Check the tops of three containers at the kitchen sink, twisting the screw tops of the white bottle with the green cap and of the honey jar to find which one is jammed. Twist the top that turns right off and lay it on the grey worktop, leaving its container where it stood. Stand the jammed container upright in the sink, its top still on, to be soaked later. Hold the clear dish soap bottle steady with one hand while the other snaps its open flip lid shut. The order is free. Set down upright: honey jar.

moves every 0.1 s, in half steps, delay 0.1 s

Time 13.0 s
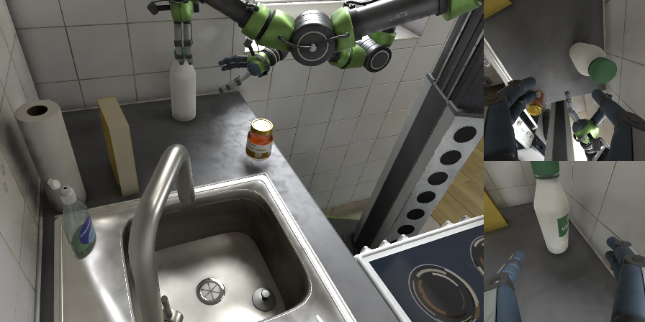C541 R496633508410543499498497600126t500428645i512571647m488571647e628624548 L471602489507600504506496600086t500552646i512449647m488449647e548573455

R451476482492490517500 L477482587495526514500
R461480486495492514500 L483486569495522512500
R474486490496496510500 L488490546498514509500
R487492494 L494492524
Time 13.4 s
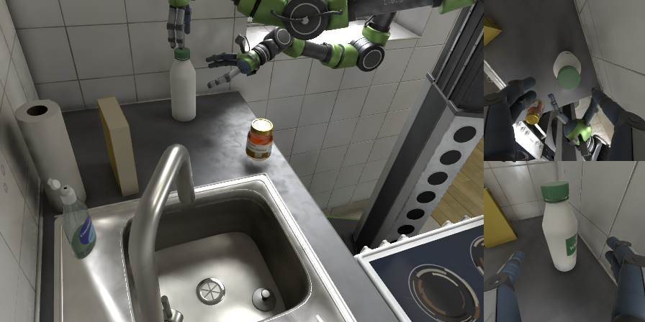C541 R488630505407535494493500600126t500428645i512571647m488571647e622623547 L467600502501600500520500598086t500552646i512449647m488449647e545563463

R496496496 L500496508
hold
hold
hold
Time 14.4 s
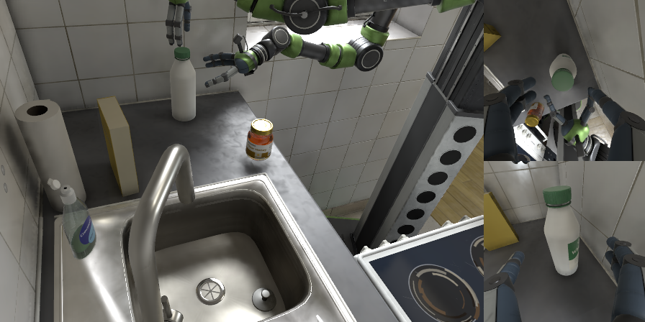C541 R488629505406534493493500600126t500428645i512571647m488571647e622623547 L467599503500600500521500598086t500552646i512449647m488449647e546563464

hold
R500500500t500501500i500499500m500499500 L504500498i500501500m500501500
R484508496500498500500t500505500i500495500m500495500 L503516497t500496500i500505500m500505500
R464518495t500505500i500495500m500495500 L503534497499500501500
R443528491t500505500i500495500m500495500 L503548494t500496500i500505500m500505500
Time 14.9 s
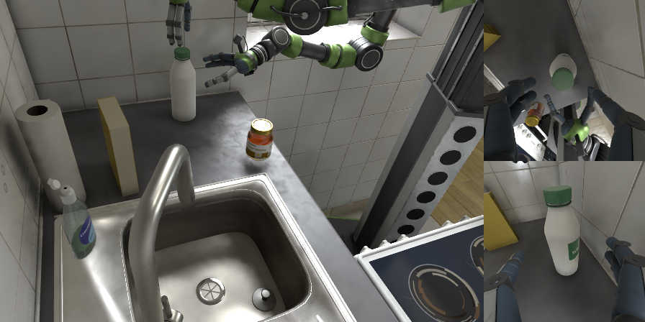C541 R487630505406534493493500600123t500430645i512569647m488569647e621623547 L467600503500600500521500598084t500551646i512450647m488450647e546563464

R430536490t500505500i500495500m500495500 L503554494t500496500i500505500m500505500
R427538491t500505500i500495500m500495500 L503550494499502499500t500496500i500505500m500505500
R429536492t500505500i500496500m500496500 L504540496t500496500i500505500m500505500
R442530493t500505500i500496500m500496500 L506522497500500500500t500496500i500505500m500505500
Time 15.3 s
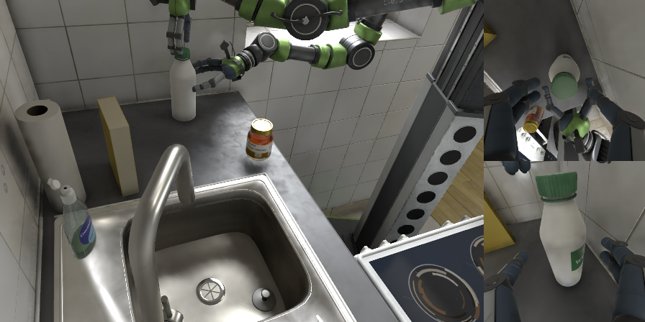C541 R476635503406534493492500600109t500437646i512562647m488562647e612621545 L467608502500600500521500598073t500546646i512456647m488456647e547566463

R454522494t500505500i500496500m500496500 Lt500496500i500505500m500505500
R474512496t500505500i500495500m500495500 L504502498t500495500i500505500m500505500
R489504498t500505500i500495500m500495500 L504500498500498500500t500495500i500505500m500505500
R497500500501498501500t500505500i500495500m500495500 Lt500495500i500505500m500505500
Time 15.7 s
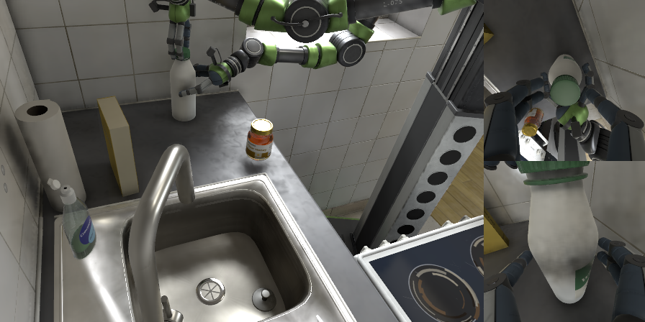C541 R468640502406534493492500600098t500443646i512558647m488558647e603618543 L467611502500600500521500598063t500541646i512462647m488462647e547567463

Rt500505500i500495500m500495500 Lt500495500i500505500m500505500
Rt500505500i500495500m500495500 L504498501500498500500t500495500i500505500m500505500
R503498500503500500500t500505500i500495500m500495500 Lt500495500i500505500m500505500
Rt500505500i500495500m500495500 Lt500494500i500505500m500505500
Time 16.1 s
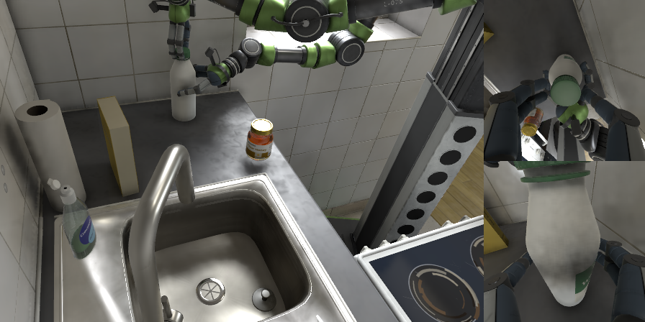C541 R467640502406534492491499600086t500448646i512552647m488552647e603617543 L467611502500600499520500598051t500535646i512467647m488467647e547567463

Rt500505500i500495500m500495500 L504498498500498500500t500494500i500505500m500505500
Rt500505500i500495500m500495500 Lt500494500i500505500m500505500
Rt500505500i500495500m500495500 Lt500500499i500505500m500505500
R503498500501498501500t500505500i500495500m500499500 L504498498500498500500i500502500m500501500
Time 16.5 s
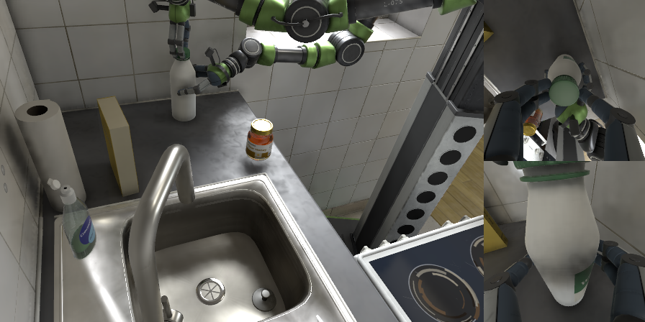C541 R467640502406534493492498600075t500454646i512546647m488546647e603618543 L467611502500600499519500598040t500530646i512473647m488472647e547567463

Rt500499500i500495500 Lt500489497i500506498m500507498
Rt500504500i500497500m500496500 Lt500479494i500511496m500512496
R503498500500500500500t500514498i500490499m500488499 Lt500473491i500517494m500518494
Rt500524496i500483498m500481498 Li500518494
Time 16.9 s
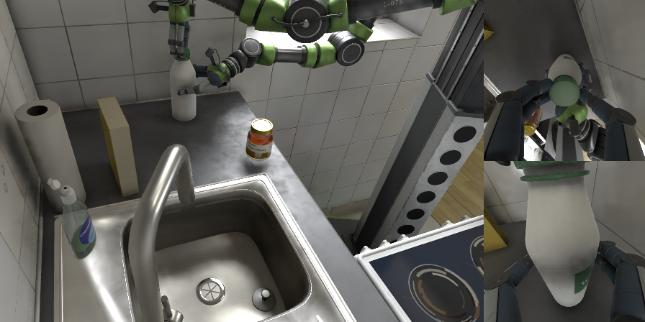C541 R467640502406534492491498600072t500456646i512543647m488545647e603618543 L467612502501600499518500598037t500528645i512474646m488473647e547567463

Rt500526495i500481498m500480498 Lt500477492m500519494
R504498498t500527494i500480497m500478497
Rt500526495i500480497
Rt500525495 L504494498
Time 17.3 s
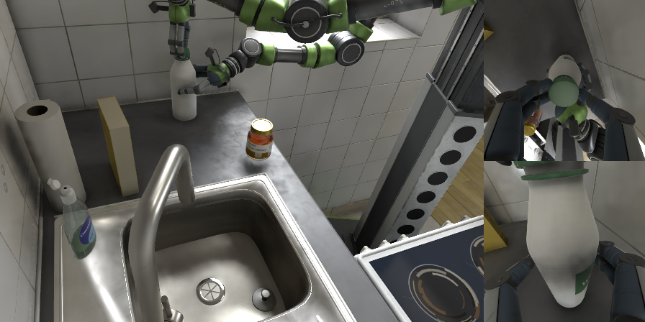C541 R467640502406534492491498600066t500459645i512541646m488543646e603618543 L467612502501600499518500598036t500527645i512474646m488474646e547567463

R503498500i500480497
hold
L506494500
hold
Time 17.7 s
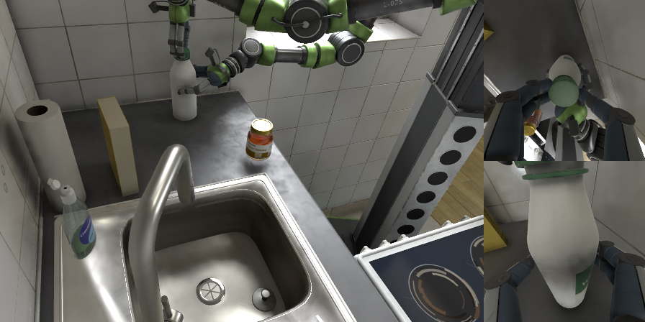C541 R467640502406534492491498600065t500460645i512541646m488543646e603618543 L467612502501600499518500598036t500527645i512474646m488474647e547567463

hold
hold
L504494498500494503500
L504494498500488503500
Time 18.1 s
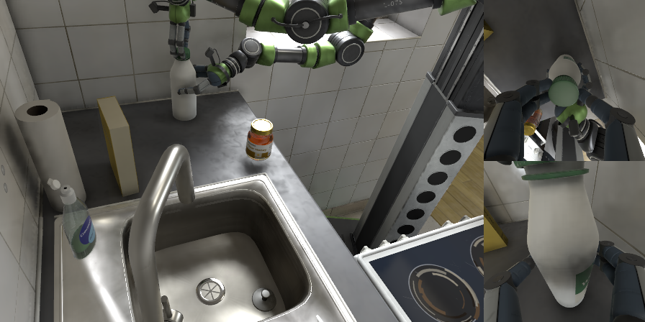C541 R467640502406534492491498600065t500460645i512541646m488543646e603618543 L467612502501600499518500598036t500527645i512474646m488474647e547568463

L504494498501482501500
L506494500500478500500
L504494498500472500500
L503494500500466500500
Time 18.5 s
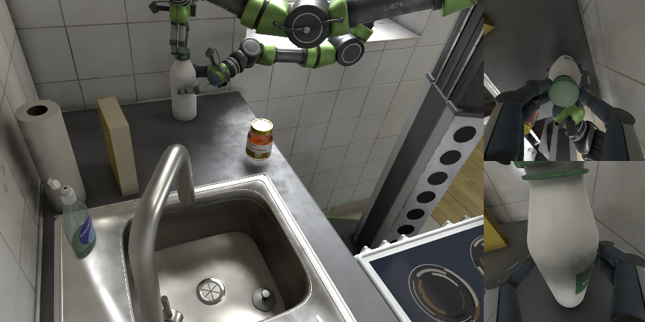C541 R467640502406534492491498600065t500460645i512541646m488543646e603618543 L467612502500600500509500600036t500527645i512474646m488474647e549572463

L503494500500458500500
L504494498500448500500
L506494500500428500500
L506494500500406503500
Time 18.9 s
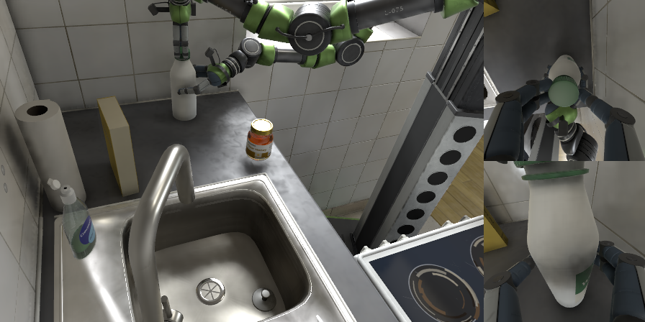C541 R467640502406534492491498600065t500460645i512541646m488543646e603618543 L467612502500600499488501599036t500527645i512474646m488474647e551575463

L504494501500392503500
L504492501500388503500
L504492501501400501500
L504494501501420501500
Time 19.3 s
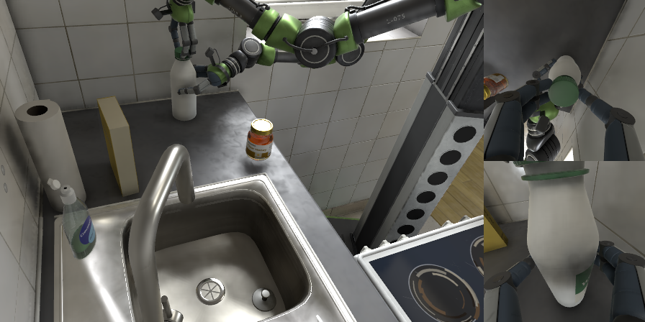C541 R467640502406534492491498600065t500460645i512541646m488543646e603618543 L467611502500600499432501574036t500527645i512474646m488474647e558585465

L501494501500450503500
hold
hold
hold
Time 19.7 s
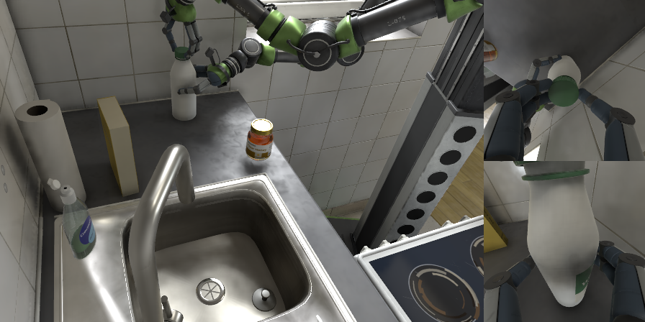C541 R467640502406534492491498600065t500460645i512541646m488543646e603617543 L467611502500600499415500552036t500527645i512474646m488474646e559586466

hold
Lt500483495i500514496m500515496
Lt500494499i500505499m500505499
Lt500501500i500499500m500499500
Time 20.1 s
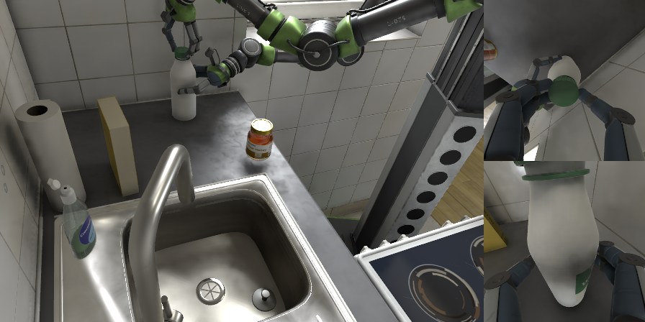C541 R467640502406534492491498600065t500460645i512541646m488543646e603617543 L467611502500600499414500551036t500527645i512474646m488474647e559586466

L504494498500502500500t500502500i500498500m500498500
L504496498500506500500t500503500i500497500m500497500
L504496498500514500500t500503500i500496500m500496500
L504498498500532500500t500508500i500491500m500491500
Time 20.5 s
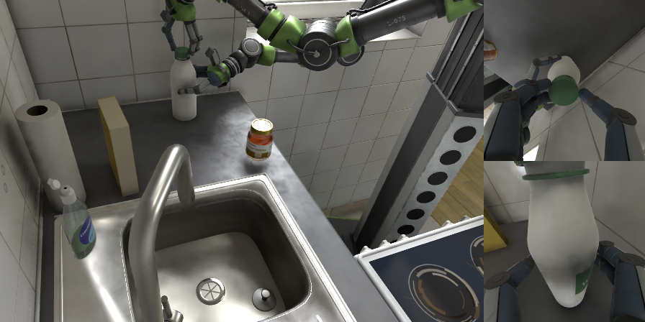C541 R467640502406534492491498600065t500460645i512541646m488543646e603617543 L467611502500600499415500553043t500531645i512471647m488470647e559586466

L504500498500554500500t500506500i500493500m500493500
L503500500501586499500
L501500499501612499500m500499500
L501498499501628499500
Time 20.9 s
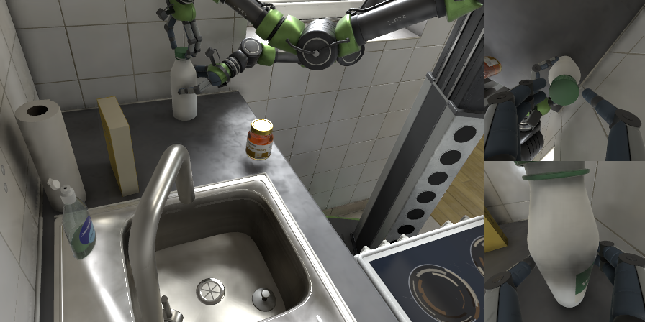C541 R467640502406534492491498600065t500460645i512541646m488543646e603617543 L468611502500600499437501578056t500537645i512464647m488464647e556583464

L501498499501632499500
L503496500503618500500
L504496501503594500500
L504496501503558500500
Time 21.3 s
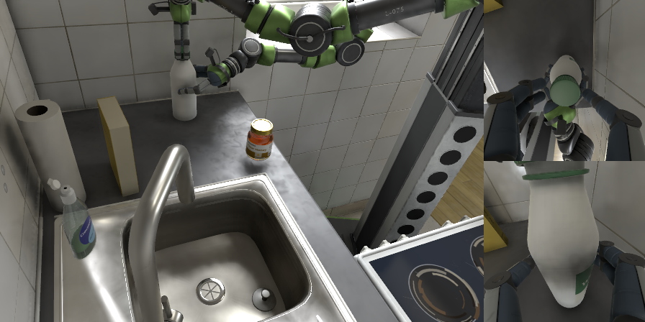C541 R467640502406534492491498600065t500460645i512541646m488543646e603617543 L467611502500600498495502600056t500537645i512464647m488464647e550574463

L503496500501530501500
hold
hold
L504498498
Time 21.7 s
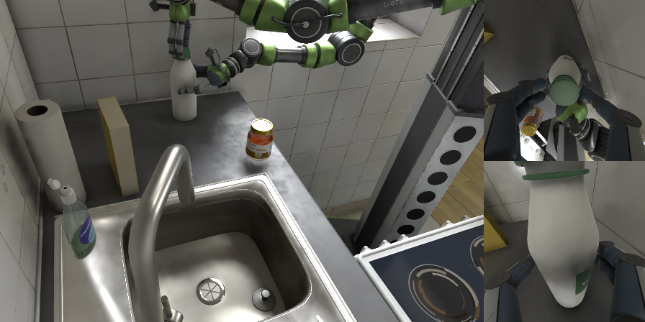C541 R467640502406534492491498600065t500460645i512541646m488543646e603618543 L467611502500600500521500598056t500537645i512464647m488464647e547567463

hold
Lt500495500i500505500m500505500
hold
L504498498500498500500i500505500m500505500
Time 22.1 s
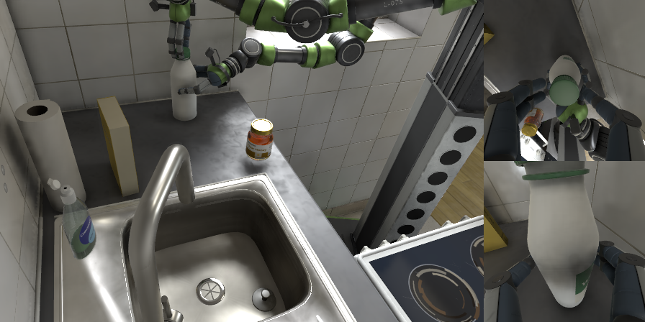C541 R467640502406534492491498600065t500460645i512541646m488543646e603618543 L467611502500600500521500598055t500536645i512465647m488464647e547567463

Lt500495500i500505500m500505500
Lt500495500i500505500m500505500
L504498498500498500500i500505500m500506500
L504498498500488500500t500501500i500505500m500506500
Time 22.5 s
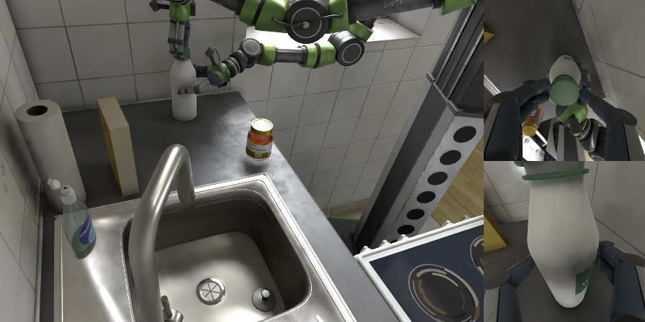C541 R467640502406534492491498600065t500460645i512541646m488543646e603618543 L467611502500600500520500598042t500530645i512472647m488471647e547568463

L504498498500472500500t500499500i500501500m500501500
L503498500500448500500t500493499i500504499m500504499
L503498500500424500500t500486497i500507498m500507498
L504498498500404500500t500483495i500511497m500512496
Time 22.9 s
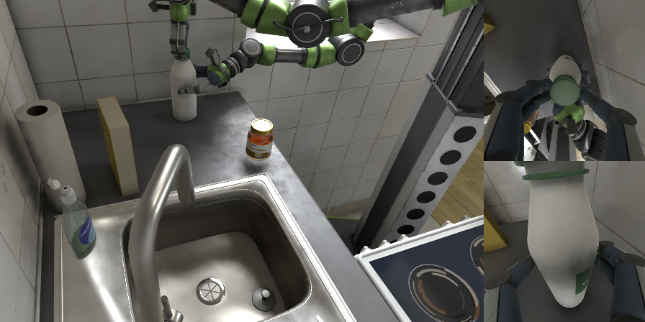C541 R467640502406534492491498600065t500460645i512541646m488543646e603618543 L467611502500600499502501600040t500530645i512473647m488473647e550573463

L506498500501394501500
L504498501500390503500i500512497m500513497
L504498501500390503500t500485496m500513497
L504498501501400501500
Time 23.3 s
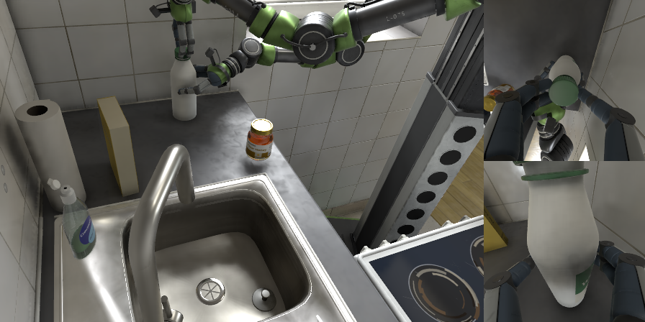C541 R467640502406534492491497600065t500460645i512541646m488543646e603618543 L467611502500600499453501588037t500528645i512474646m488473647e555581463

L503498500501416501500
L501496501501440501500
Lt500490498i500508498m500510498
L503498500
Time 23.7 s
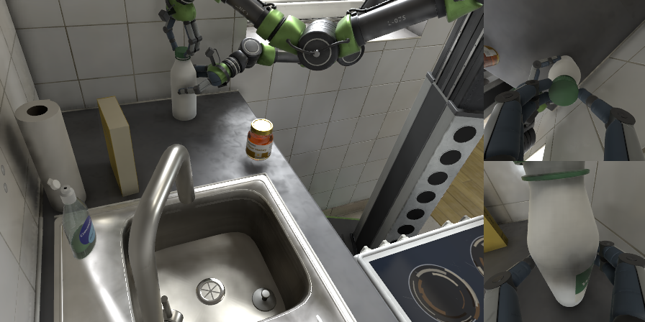C541 R467640502406534492491498600065t500460645i512541646m488543646e603617543 L467611502500600500415500553038t500528645i512474646m488473647e559586466

hold
L504498498499498501500t500489497
hold
L503498500
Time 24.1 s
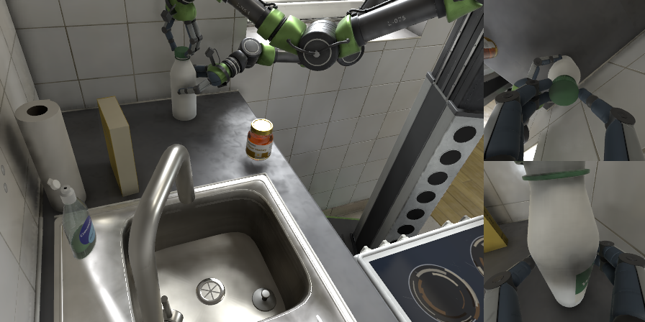C541 R467640502406534492491498600065t500460645i512541646m488543646e603617543 L467611502500600499413500549038t500528645i512474646m488473647e559586466

hold
Lt500492498i500506498m500507498
Lt500497500i500502500m500502500
Lt500501500i500499500m500499500
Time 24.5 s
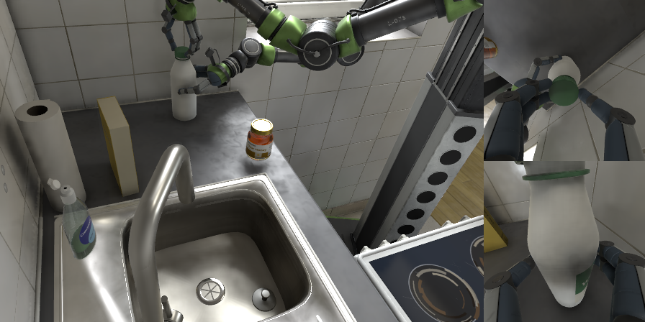C541 R467640502406534492491498600065t500460645i512541646m488543646e603617543 L467611502500600499413500549038t500528645i512473646m488473647e559586467

L504498498500502500500t500502500i500498500m500498500
Lt500503500i500497500m500497500
L503498500500506500500t500504500i500496500m500496500
L503498500500514500500t500507500i500492500m500493500
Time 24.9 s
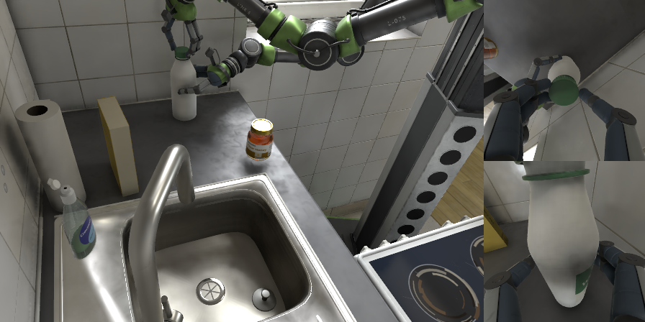C541 R467640502406534492491498600065t500460645i512541646m488543646e603617543 L467611502500600499413500550044t500531645i512471647m488470647e559586466

L503498500500532500500
L504498498500556500500
L503498497501586499500
L503498497501614499500
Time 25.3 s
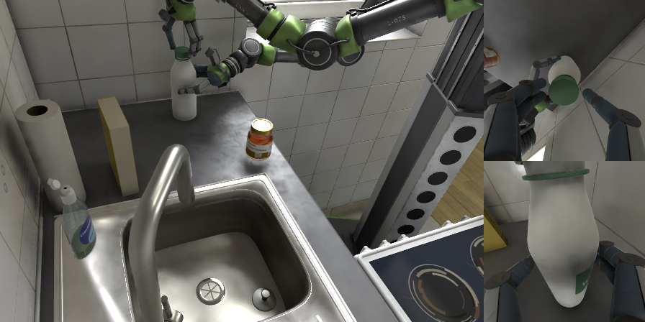C541 R467640502406534492491498600065t500460645i512541646m488543646e603617543 L467611502500600499422501562056t500537645i512464647m488464647e558585466

L501498499501632499500
L500498500503636500500
L500496500503620500500
L501496501503594500500
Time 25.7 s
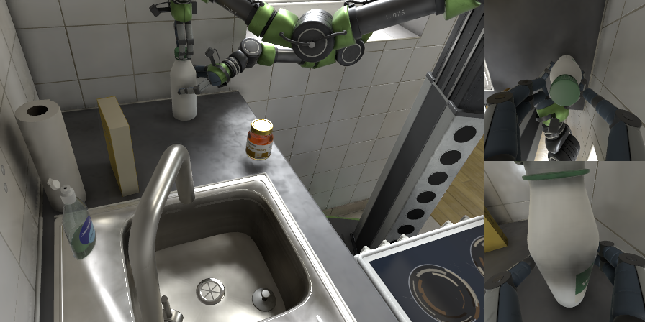C541 R467640502406534492491498600065t500460645i512541646m488543646e603617543 L467611502500600498478502597057t500538645i512464647m488464647e552577463

L504496501503560500500
L506496500
hold
hold
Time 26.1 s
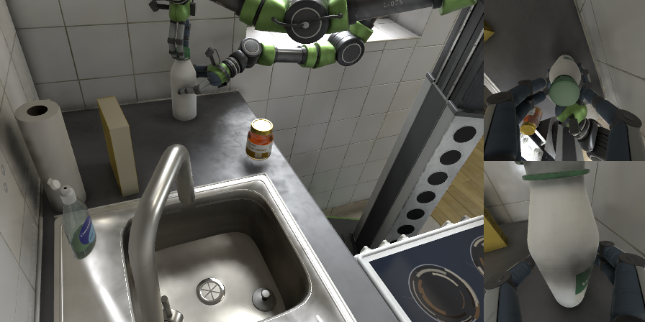C541 R467640502406534492491498600065t500460645i512541646m488543646e603618543 L467611502500600500520500598057t500538645i512464647m488464647e547567463

hold
hold
hold
hold
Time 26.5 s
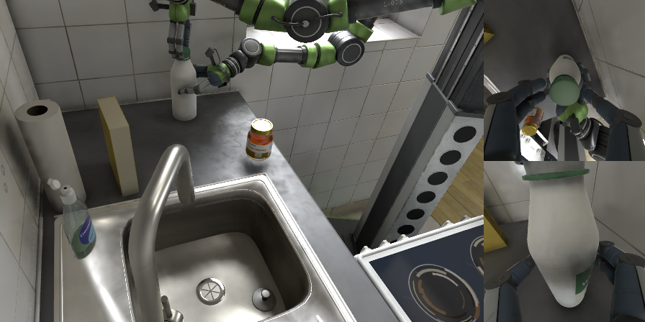C541 R467640502406534492491498600065t500460645i512541646m488543646e603618543 L467611502500600500521500598057t500538645i512464647m488464647e547567463

L503500500
hold
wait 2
Lt500496500i500504500m500505500
Lt500495500i500505500
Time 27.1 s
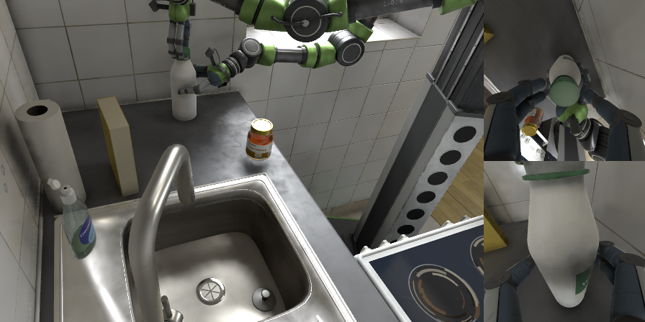C541 R467640502406534492491498600065t500460645i512541646m488543646e603618543 L467611502500600500521500598056t500537645i512464647m488464647e547567463

Lt500495500i500505500m500505500
L504498498500498500500t500495500i500505500m500505500
Lt500495500i500505500m500506500
L504498498500494500500t500495500i500505500m500506500
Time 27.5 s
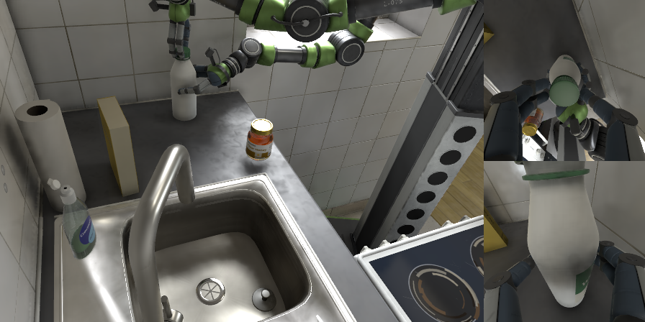C541 R467640502406534492491498600065t500460645i512541646m488543646e603618543 L467611502500600500520500598043t500531645i512470647m488471647e547567463

L504498498500482500500t500498500i500505500m500506500
L504498498499462501500t500501500i500505500m500501500
L504498498499436501500i500505500
L506498500501414501500t500499500i500501500m500502499
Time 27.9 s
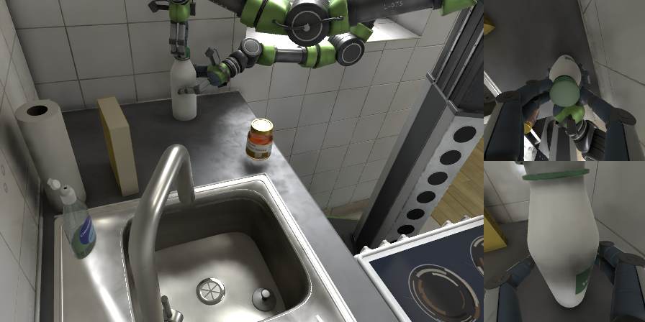C541 R467640502406534492491498600065t500460645i512541646m488543646e603618543 L467611502500600499503501600041t500531646i512475647m488472647e549572463

L506498500501398501500t500492498i500503499m500507498
L504498501501392501500t500487497i500506498m500510498
L504498501501390501500t500486496i500508497m500511497
L503496503501392501500t500486496i500510497m500512497
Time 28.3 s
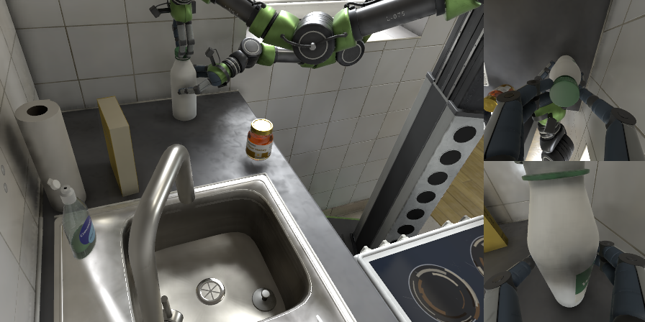C541 R467640502406534492491498600065t500460645i512541646m488543646e603618543 L467611502501600499447501585038t500529645i512475646m488473647e555582464

L501496501500406503500t500485496i500511497m500514497
L501496501500426503500
L503496500500454503500
Lm500514496
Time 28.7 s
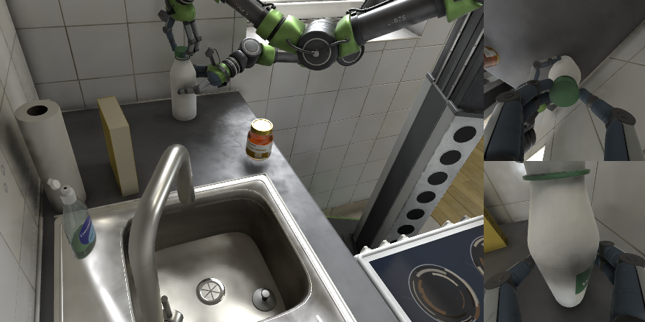C541 R467640502406534492491498600065t500460645i512541646m488543646e603617543 L467611502500600499417501555037t500528645i512475646m488473647e558585466

hold
hold
hold
Lt500489497i500508498m500510498
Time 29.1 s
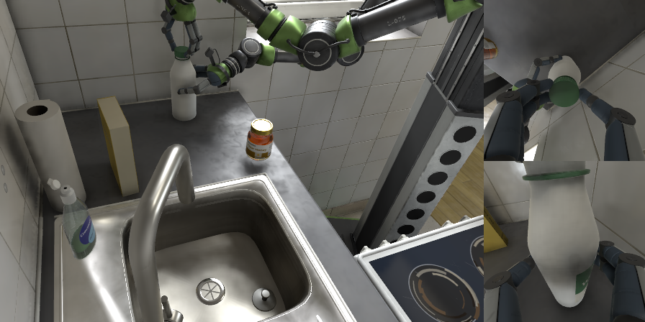C541 R467640502406534492491498600065t500460645i512541646m488543646e603617543 L467611502500600499413500550037t500529645i512475646m488474647e559586466

Lt500496499i500503499m500504499
Lt500501500i500499500m500499500
L503496500500502500500t500502500i500498500m500498500
L503498500500506500500t500503500i500497500m500497500
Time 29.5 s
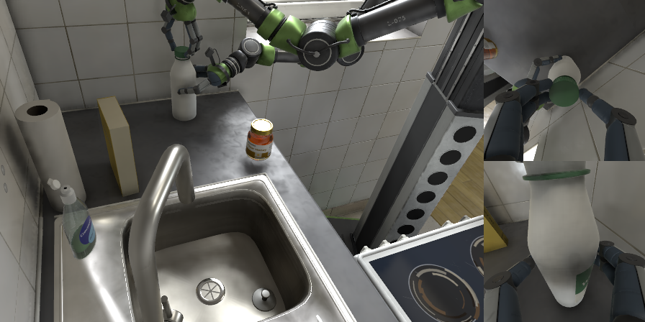C541 R467640502406534492491498600065t500460645i512541646m488543646e603617543 L467611502500600499414500550041t500530645i512473646m488471647e559586466

L503498500500514500500t500504500i500496500m500496500
L503500500500532500500t500507500i500490500m500492500
L503498500500554500500t500505500
L504500498500586500500i500494500m500496500
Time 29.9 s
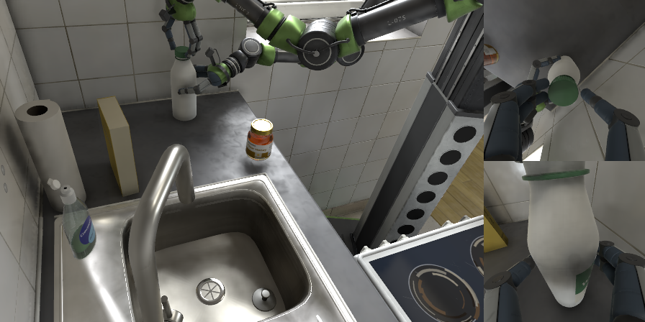C541 R467640502406534492491498600065t500460645i512541646m488543646e603617543 L467611502500600499419501559052t500535645i512467646m488466647e559585466

L503498497500614500500
L503498497501630499500
L500496500503634500500
L501496501503618500500
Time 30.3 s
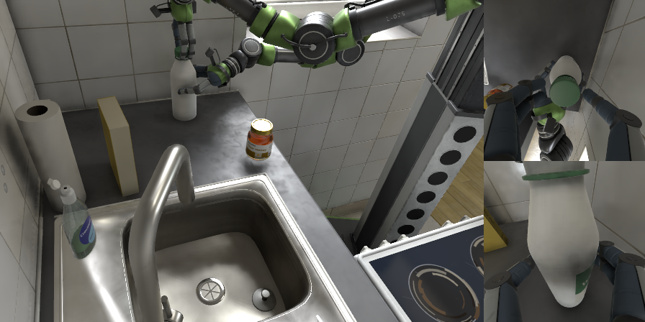C541 R467640502406534492491498600065t500460645i512541646m488543646e603617543 L467611502500600498477502597056t500537645i512464646m488464647e552577463

L503496503503596500500
L504496501503560500500
hold
hold
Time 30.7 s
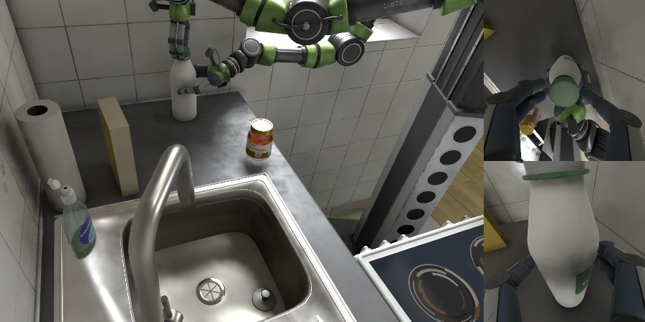C541 R467640502406534492491498600065t500460645i512541646m488543646e603618543 L467611502500600499518501598056t500537645i512464646m488464647e548568463

L504498498500504500500
hold
L504498498
hold
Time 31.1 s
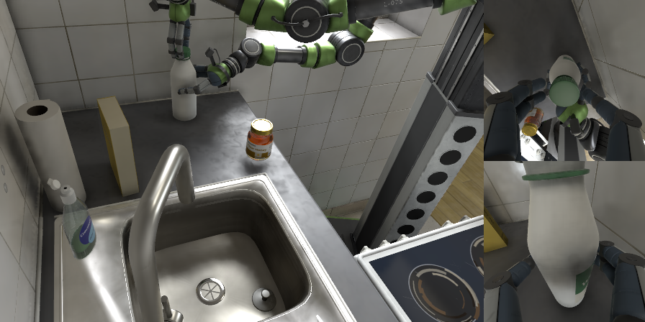C541 R467640502406534492491498600065t500460645i512541646m488543646e603618543 L467611502500600500521500598056t500537645i512464646m488464647e547567463

Lt500495500i500505500m500505499
L504498498500498500500
Li500505500m500505500
Lt500496500i500505500m500504500
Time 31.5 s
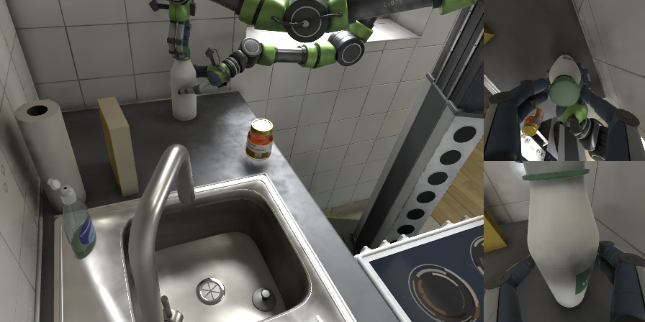C541 R467640502406534492491498600065t500460645i512541646m488543646e603618543 L467611502500600500521500598048t500533645i512468646m488468646e547567463

L504498498500498500500t500496500i500505500m500504500
Lt500496500i500505500m500505500
L504498498500488500500t500501500i500505500
L504498498500472500500i500505500m500504500
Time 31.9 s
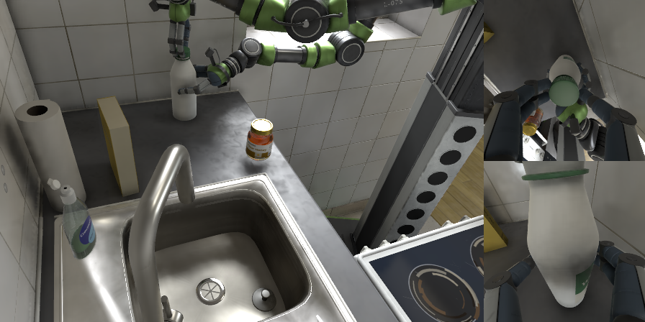C541 R467640502406534492491498600065t500460645i512541646m488543646e603617543 L467611502500600500519500598041t500530645i512473647m488472646e547567463

L503498500500448500500i500501500m500499500
L503498500500424500500t500493499i500502499m500503499
Rt500524496 L503498500500404503500t500486497i500506498m500507498
L506498500500394503500t500483496i500511497m500512497
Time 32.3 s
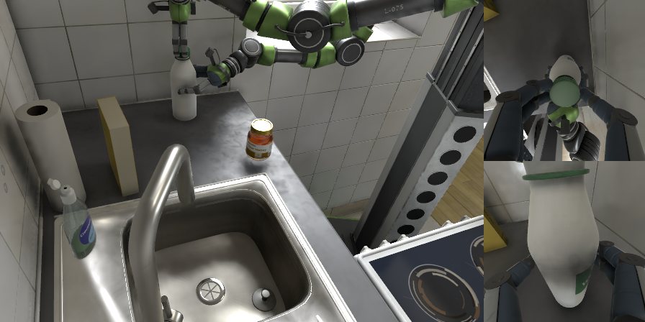C541 R467640502406534492491498600065t500460645i512541646m488543646e603618543 L467611502501600499490501599039t500530645i512474646m488473646e550573463

L506496500500390503500t500486496
L504496501501390501500t500486496i500512497m500513497
L504496501501400501500
L501494501501416501500
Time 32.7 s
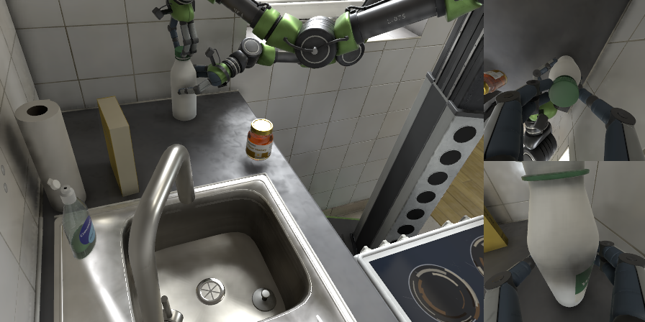C541 R467640502406534492491498600065t500460645i512541646m488543646e603617543 L467611502501600499429501571037t500528645i512475646m488474646e557584465

L503492503500440503500
L503492500
hold
L504496498500496500500
